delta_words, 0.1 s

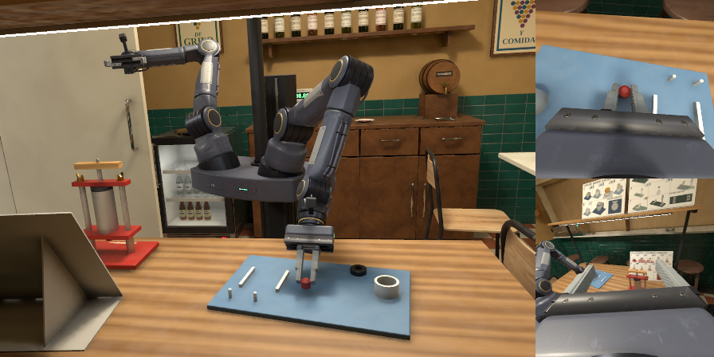R -501 -69 1476, 20 7 -98, -98 3 -20, 110. L 62 441 814, -18 66 -73, -97 0 23, 21. Base. Camera 491, -1 25 97, 100 5 0

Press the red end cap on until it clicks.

R right 0 L left 28 up 33 away 14 cw 1 close 21 B500500500
